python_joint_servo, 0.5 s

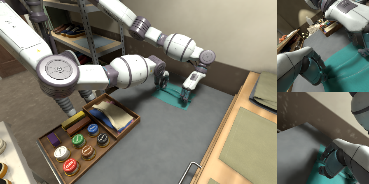R joints 60 6 -86 74 61 -44 -13, 561 288 42, 0 0 -100, 19 98 0, 22, tips 21 36 153, 30 79 154, 6 78 154. L joints 54 23 -34 43 77 -86 -102, 742 265 43, 1 -2 -100, 18 98 -2, 19, tips 21 -39 153, 30 -78 155, 6 -78 154. Torso joints 561. Base. Camera 804 -412 606, -39 66 -64, 87 50 -2
right.servo_j([1.053, 0.102, -1.502, 1.293, 1.060, -0.760, -0.219])
right.gripper.move(0.022)
right.move_thumb(0.021, 0.036, 0.153)
right.move_index(0.030, 0.079, 0.154)
right.move_middle(0.006, 0.078, 0.154)
left.servo_j([0.947, 0.405, -0.592, 0.744, 1.353, -1.495, -1.786])
left.gripper.move(0.019)
left.move_thumb(0.021, -0.039, 0.153)
left.move_index(0.030, -0.078, 0.155)
left.move_middle(0.006, -0.078, 0.154)
torso.move(0.561)
base.move(0.000, 0.000, 0.000)

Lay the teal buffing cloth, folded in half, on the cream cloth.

right.servo_j([1.030, 0.144, -1.506, 1.316, 1.053, -0.748, -0.234])
right.gripper.move(0.020)
right.move_thumb(0.021, 0.038, 0.153)
right.move_index(0.030, 0.079, 0.155)
left.servo_j([0.930, 0.378, -0.595, 0.735, 1.342, -1.468, -1.786])
left.gripper.move(0.020)
left.move_thumb(0.021, -0.038, 0.154)
left.move_middle(0.006, -0.079, 0.154)
